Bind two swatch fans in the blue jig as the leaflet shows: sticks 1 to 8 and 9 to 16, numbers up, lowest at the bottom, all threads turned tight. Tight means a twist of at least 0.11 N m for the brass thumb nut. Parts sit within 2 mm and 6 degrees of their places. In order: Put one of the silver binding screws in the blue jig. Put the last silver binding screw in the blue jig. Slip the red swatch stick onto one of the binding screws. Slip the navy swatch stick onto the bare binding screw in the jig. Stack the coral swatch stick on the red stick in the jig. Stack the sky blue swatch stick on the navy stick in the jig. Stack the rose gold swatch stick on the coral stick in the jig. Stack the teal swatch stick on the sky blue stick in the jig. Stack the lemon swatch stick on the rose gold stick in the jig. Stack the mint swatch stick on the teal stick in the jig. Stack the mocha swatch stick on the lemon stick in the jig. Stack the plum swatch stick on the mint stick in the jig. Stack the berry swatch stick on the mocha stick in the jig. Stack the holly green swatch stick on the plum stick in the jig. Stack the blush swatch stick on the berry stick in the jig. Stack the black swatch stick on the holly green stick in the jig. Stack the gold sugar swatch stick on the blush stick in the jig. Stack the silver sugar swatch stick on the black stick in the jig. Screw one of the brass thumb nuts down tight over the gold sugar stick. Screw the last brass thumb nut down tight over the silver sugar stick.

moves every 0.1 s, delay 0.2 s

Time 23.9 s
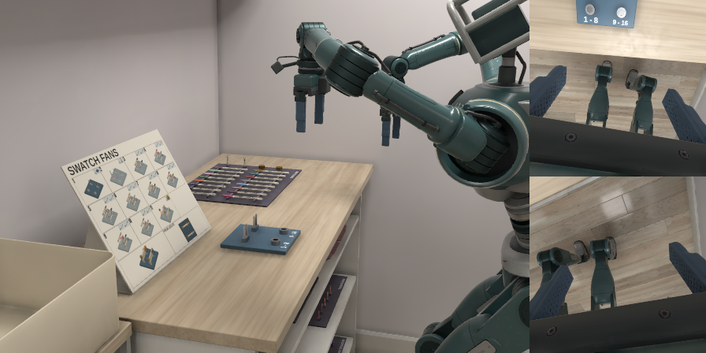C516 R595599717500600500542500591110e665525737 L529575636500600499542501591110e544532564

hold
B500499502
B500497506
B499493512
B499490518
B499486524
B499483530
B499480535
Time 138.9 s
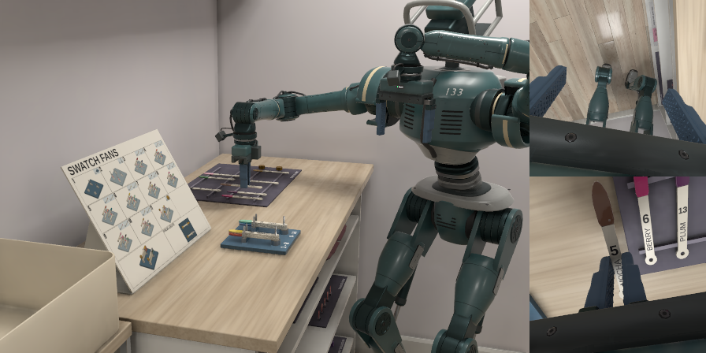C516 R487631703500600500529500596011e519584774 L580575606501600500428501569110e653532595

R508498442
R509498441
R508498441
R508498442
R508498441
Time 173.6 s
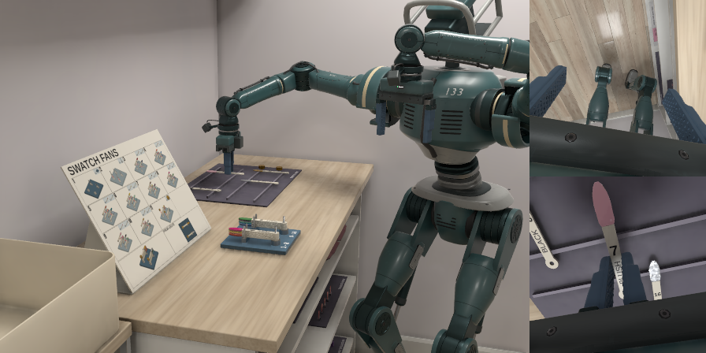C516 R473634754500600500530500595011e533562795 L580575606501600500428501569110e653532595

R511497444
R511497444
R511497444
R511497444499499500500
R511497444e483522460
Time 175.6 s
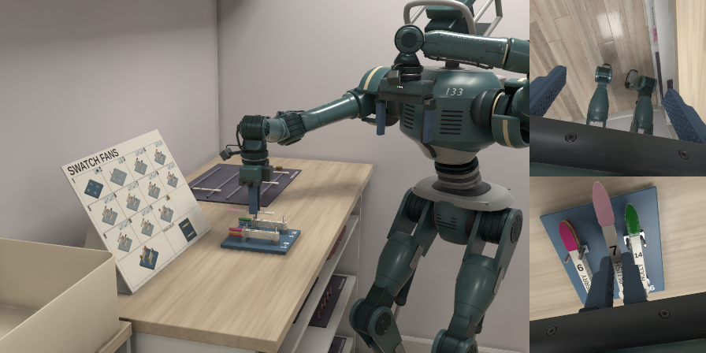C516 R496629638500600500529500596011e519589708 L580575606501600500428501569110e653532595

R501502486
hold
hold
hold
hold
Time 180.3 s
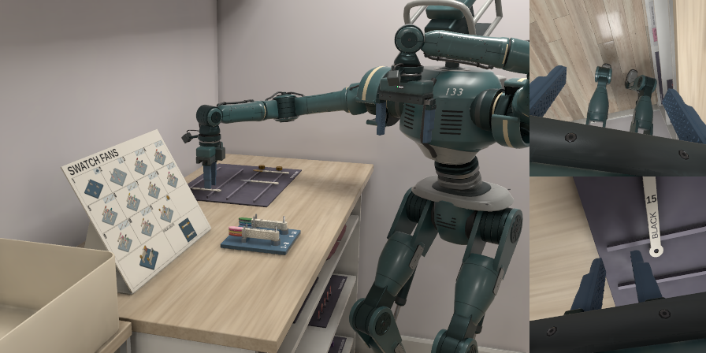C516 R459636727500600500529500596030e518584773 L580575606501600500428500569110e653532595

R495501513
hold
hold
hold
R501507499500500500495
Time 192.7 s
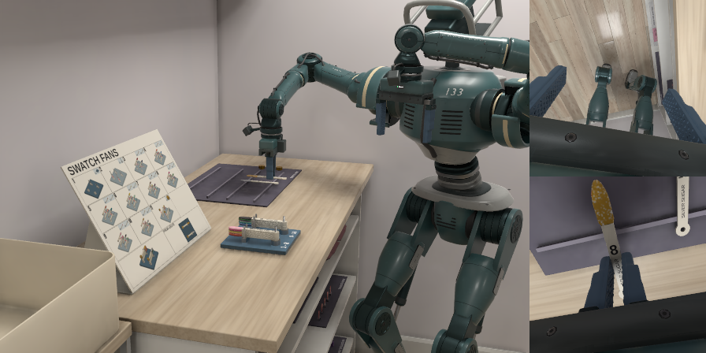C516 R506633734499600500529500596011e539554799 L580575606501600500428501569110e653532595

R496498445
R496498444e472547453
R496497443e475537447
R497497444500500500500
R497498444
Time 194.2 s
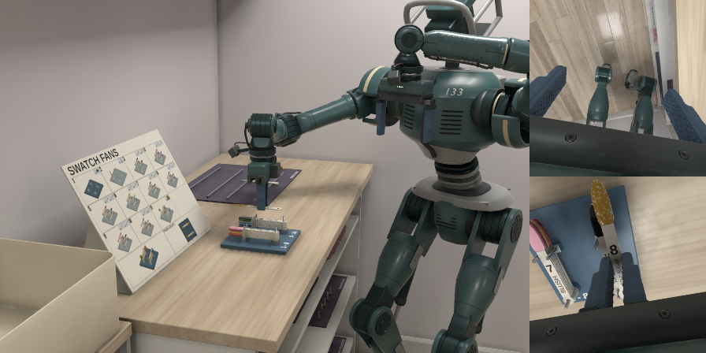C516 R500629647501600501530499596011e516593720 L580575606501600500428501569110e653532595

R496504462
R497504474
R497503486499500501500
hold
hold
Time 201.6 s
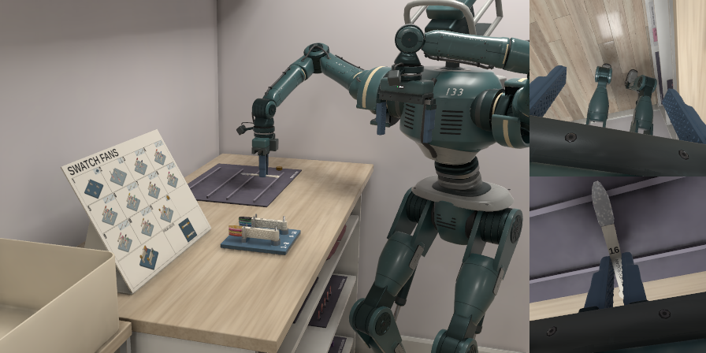C516 R500635749499600500529500596011e544548801 L580575606501600500428500569110e653532595

R502495441
R501496441
R501496441
R502496441e473549451
R502496440
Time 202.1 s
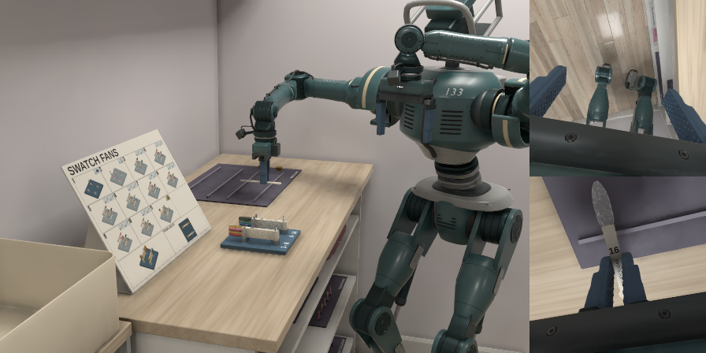C516 R501633722500600501529500596011e527572789 L580575606501600500428501569110e653532595

R502496440
R503497441
R502497442499500500500
R502497441e491503443
R502498442e494497445
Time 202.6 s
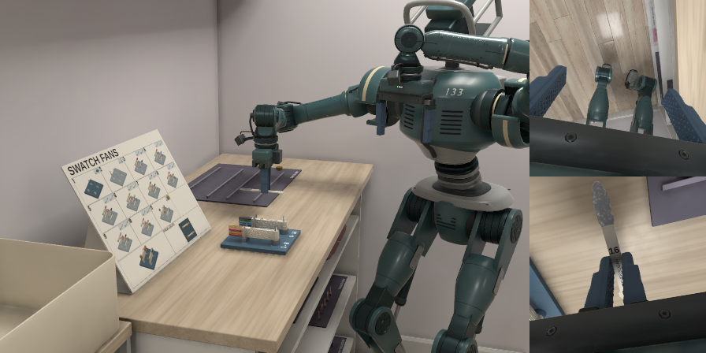C516 R502630689500600501530499596011e516592761 L580575606501600500428501569110e653532595

R502498442e498497444
R502501443
R501502447
R501504459
R500504471
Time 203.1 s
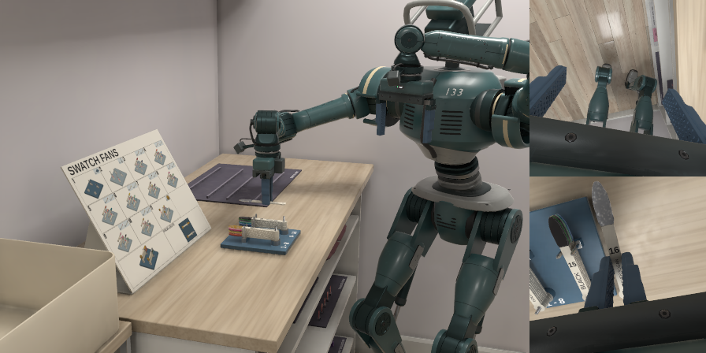C516 R503629658500600501529499596011e514593730 L580575606501600500428501569110e653532595

R500503485
hold
hold
hold
hold
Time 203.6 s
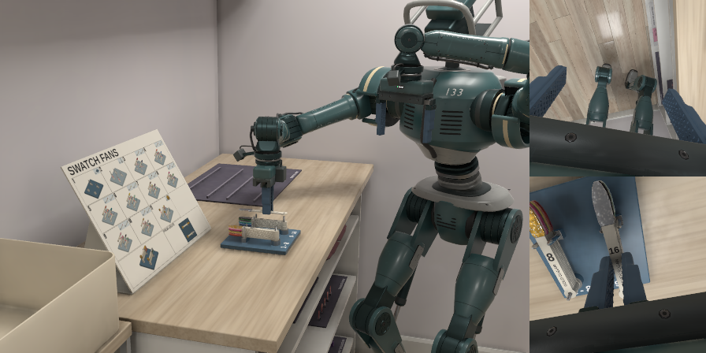C516 R504630645500600500529500596011e517593717 L580575606501600500428501569110e653532595

hold
R500502500
R499504500
R499506500
R500506500
R501505500
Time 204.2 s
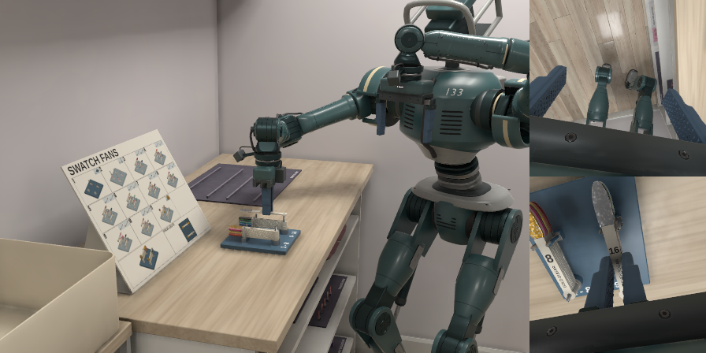C516 R503631645500600500529500596011e517593718 L580575606501600500428500569110e653532595

R500505500
R500505500
R500505500
hold
R500501500500500500513
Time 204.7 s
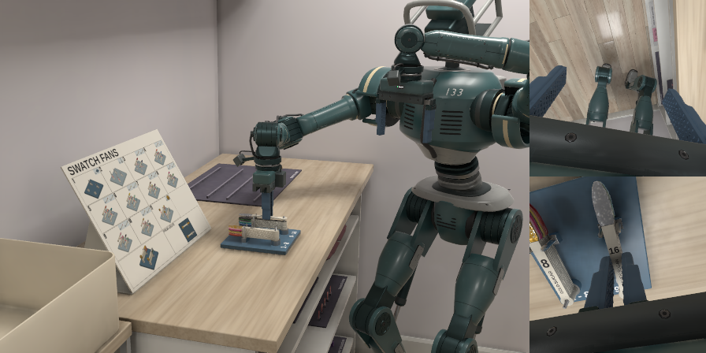C516 R503634645500600500529500596011e517594718 L580575606501600500428500569110e653532595

hold
hold
hold
hold
hold
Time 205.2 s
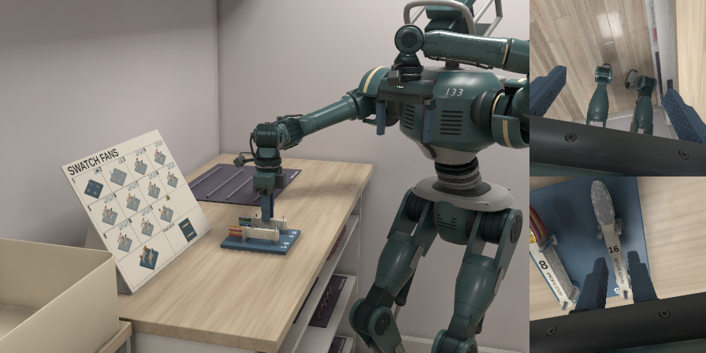C516 R504635645500600500529500596024e517594718 L580575606501600500428500569110e653532595

R500490506500498500500
R501482514500495500500
R502485531500488500500
R503495546500482500503
R503502555501478500500e493499556
R504503558501477500500e496495559
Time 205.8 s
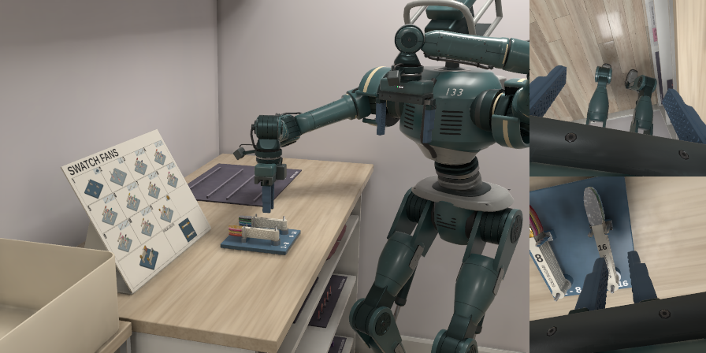C516 R504630649500600499524501597024e515593724 L580575606501600500428500569110e653532595

R504503558500478499500
R504503558500478499500
R504503557501478499500
R504503557501478499503
R504503557500478499500
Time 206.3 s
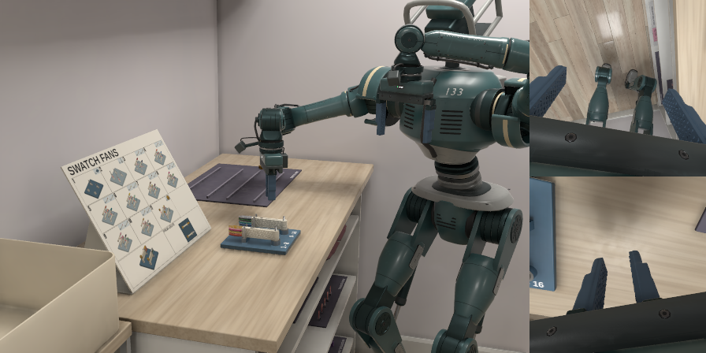C516 R506631681499600499482501598027e514591755 L580575606501600500428500569110e653532595

R504502558500477500500
R504502558500478500500
R504502557501478500500
R503502557501478499500
R503502557500478499504
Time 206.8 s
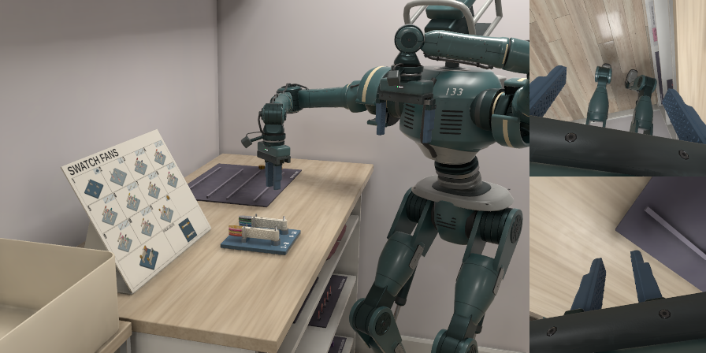C516 R508632711499600499445500583030e524576785 L580575606501600500428500569110e653532595

R503503557500478500500e540455529
R504503557500478500504e541461524
R503502558500478500500
R503502557500478500500
R504502557501477500500
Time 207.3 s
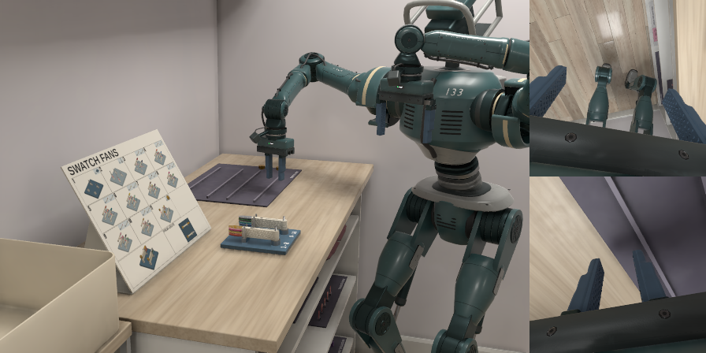C516 R510634741500600500417500555035e544552802 L580575606501600500428500569110e653532595

R504502557501477500503
R503502558501477500500
R503502557500478500500e531494508
R503502557500478500500e529499508
R504503557501478500500e526502508
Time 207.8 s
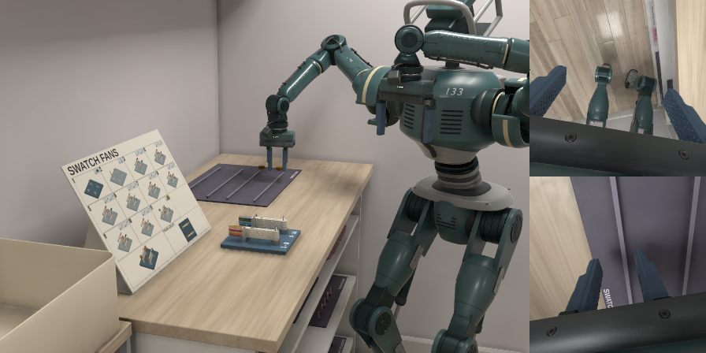C516 R512635770500600500402500518038e563540808 L580575606501600500428500569110e653531595

R504503555501478500500
R504502552501479500503
R503501541501483500500
R502501529501488500500
R501501515
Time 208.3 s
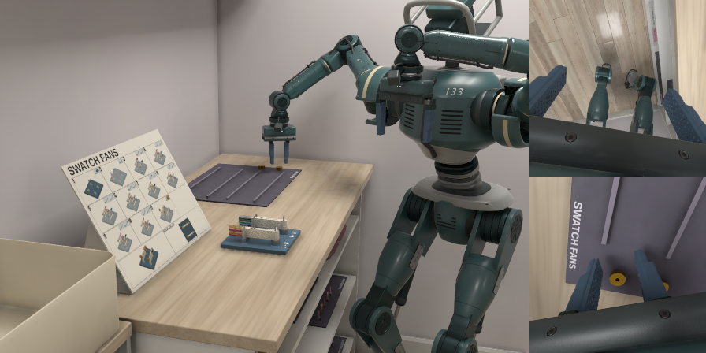C516 R514637799500600500402500480039e576541812 L580575606501600500428500569110e653532595

R500500505
hold
hold
hold
hold
R500507499500500500493
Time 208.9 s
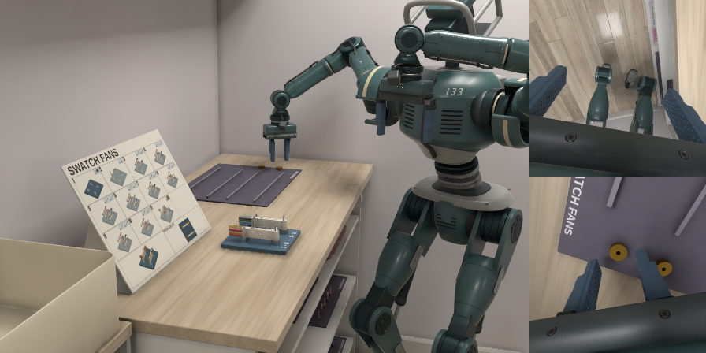C516 R514637807500600500405500470041e578542812 L580575606501600500428500569110e653532595

R500514499500499500491
R499515499
R499513500500500500500
R500511500
R500509500
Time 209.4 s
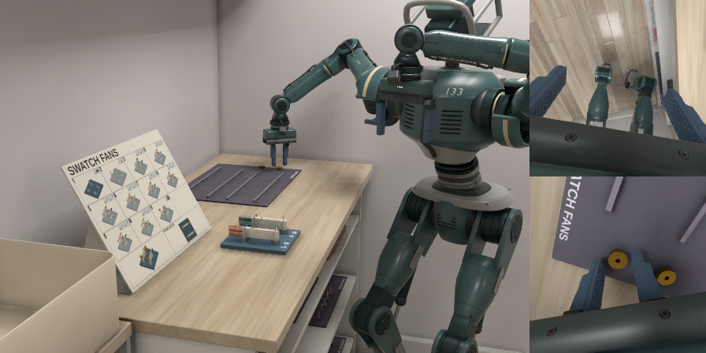C516 R514642806500600500405500469032e576544813 L580575606501600500428500569110e653532595

R500505500
R500502500
hold
R500500500500500500469
hold
hold
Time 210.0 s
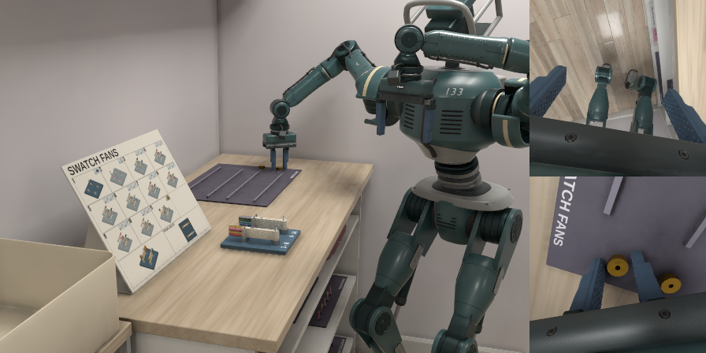C516 R514645807500600500405500469032e574545813 L580575606501600500428500569110e653532595

hold
hold
hold
R500487498
R500476494500499500500
R500476481500493500500
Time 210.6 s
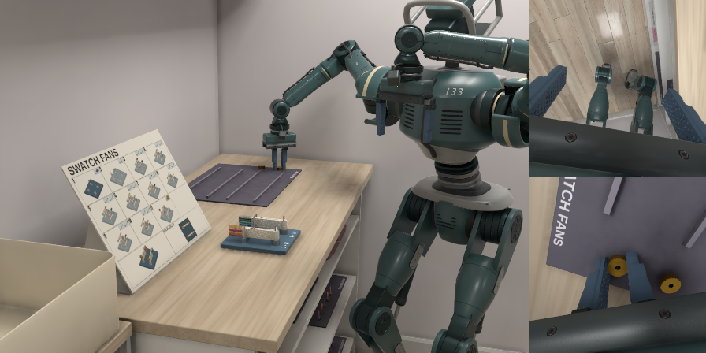C516 R514645806500600500405500469021e574545813 L580575606501600500428500569110e653532595

R499484466499487500500
R499491456500483500500
R499494451500481500500
R499495449499481500500
R499495450499481499500
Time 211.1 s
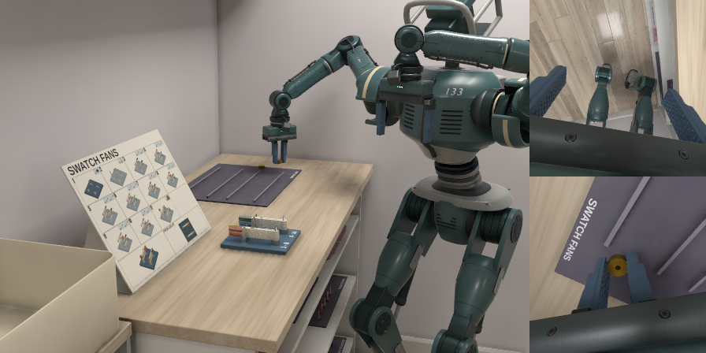C516 R514635792500600501413500451021e575541811 L580575606501600500428501569110e653532595

R499495450499481499500
R499495450500481500500
R499495450500481500500
R499495450499481500500e472515495
R499496450499481500500e468519492
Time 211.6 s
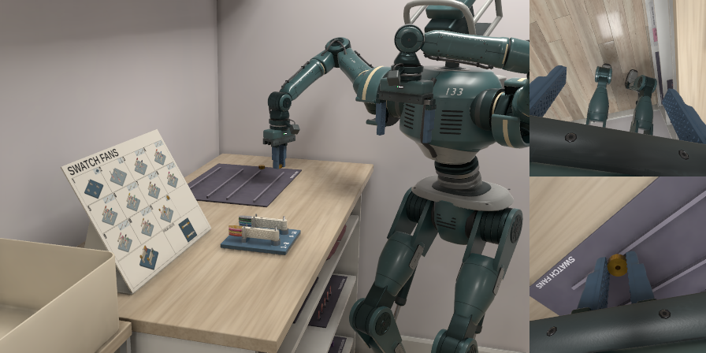C516 R513633766500600501435500424021e565543809 L580575606501600500428501569110e653532595

R499496450499482500500e465522489
R499496450500481500500e462525486
R499496450500481500500e461529482
R499497450500481500500
R499498450499482499500
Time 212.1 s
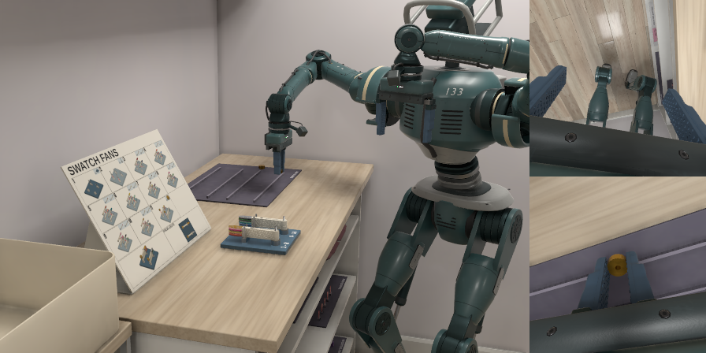C516 R512630739500600500464500407020e547553805 L580575606501600500428501569110e653531595

R499497450499482500500
R499498450500481500500
R499498449500481500500
R499498449500481500500
R499498450499481501500
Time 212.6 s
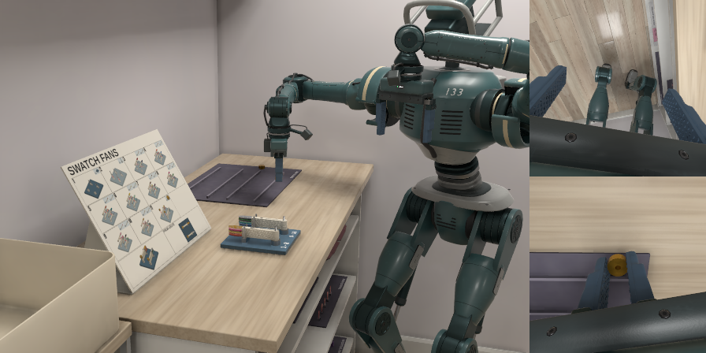C516 R512629713500600500498500400020e527571789 L580575606501600500428501569110e653532595

R499498451499481501500e481523451
R499498450500481500500e483516448
R499498450500482500500
R499499450500482500500
R499498450499481501500
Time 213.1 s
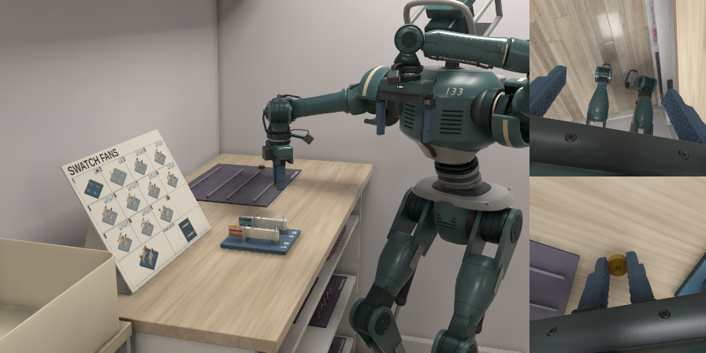C516 R511627687500600501532500405020e515586764 L580575606501600500428501569110e653531595

R499498450499481501500
R499498450499481501500
R499498451500481500500
R499498450500481500500
R499499450499481500500
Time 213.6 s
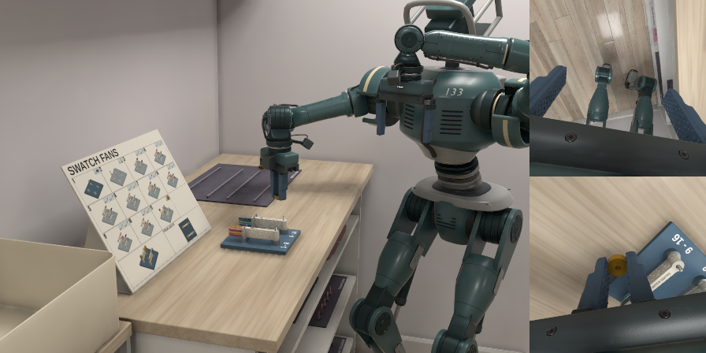C516 R511626661500600501562500421020e512589737 L580575606501600500428501569110e653532595

R498501451499482501500
R498504451499485501500
R498506453499490501500
R498507461499494501500
R498506473499496501500
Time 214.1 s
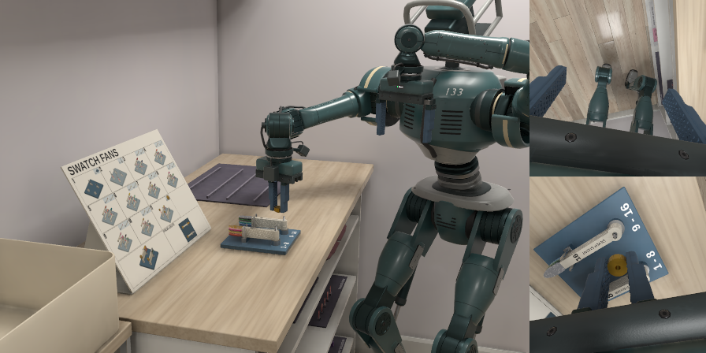C516 R511627635500600501583500444020e517586711 L580575606501600500428501569110e653532595

R499504486
hold
hold
hold
hold
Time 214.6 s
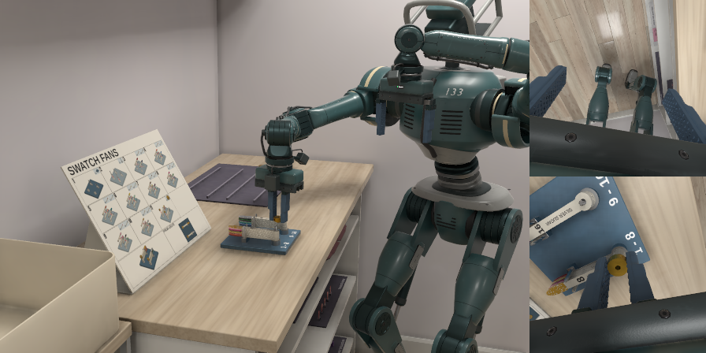C516 R510629625500600500585500448020e523584699 L580575606501600500428501569110e653532595

R499500499
R498501497
R497501495
R497501495
R496502496
R497503497
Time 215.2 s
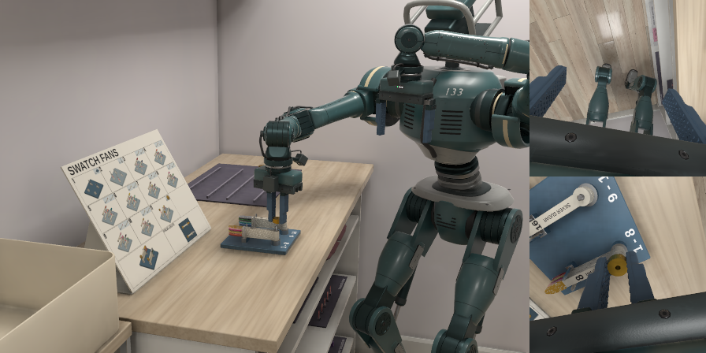C516 R509629624500600500585500448020e524584698 L580575606501600500428500569110e653532595

R499503498
R500503499
R501503501
R501503501
R500503501
